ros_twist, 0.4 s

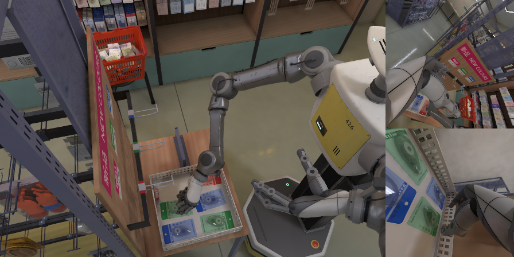R 668 -10 75, 65 -10 -75, 25 96 9, 35, tips 13 15 134, 16 86 136, 7 47 80, -11 44 71. L 458 183 672, 23 -96 -18, -88 -28 38, 104, tips 9 10 133, 25 -112 135, 6 -113 135, -11 -113 131. Camera 712 420 1252, -13 -55 -82, -97 24 0

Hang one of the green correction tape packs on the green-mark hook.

right_twist: {linear: {x: -0.001, y: -0.010, z: -0.061}, angular: {x: -0.01, y: 0.44, z: -0.03}}
right_gripper: {position: 0.036}
right_thumb: {thumb_x: 0.000, thumb_y: 0.000, thumb_z: 0.000}
right_index: {index_x: 0.000, index_y: 0.000, index_z: 0.000}
right_middle: {middle_x: 0.000, middle_y: 0.000, middle_z: 0.000}
right_ring: {ring_x: 0.000, ring_y: 0.000, ring_z: 0.000}
left_twist: {linear: {x: 0.000, y: 0.000, z: 0.000}, angular: {x: 0.00, y: 0.00, z: 0.00}}
left_gripper: {position: 0.104}
left_thumb: {thumb_x: 0.000, thumb_y: 0.000, thumb_z: 0.000}
left_index: {index_x: 0.000, index_y: 0.000, index_z: 0.000}
left_middle: {middle_x: 0.000, middle_y: 0.000, middle_z: 0.000}
left_ring: {ring_x: 0.000, ring_y: 0.000, ring_z: 0.000}
